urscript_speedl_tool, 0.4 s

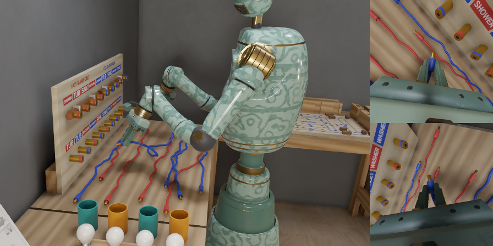R -116 508 1719, -40 87 29, 83 21 52, 15. L -202 538 1331, -47 87 -15, -46 -10 88, 15. Base. Camera 1460, 2 32 95, 100 -6 0

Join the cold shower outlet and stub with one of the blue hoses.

speedl(in_tool([-0.053, -0.230, -0.147, 0.52, -0.18, -0.68]), a=5) # right
rq_move(255) # right
speedl(in_tool([0.018, 0.163, -0.018, -0.55, -0.11, 0.75]), a=5) # left
rq_move(254) # left
set_base([0.000, 0.000, 0.000])
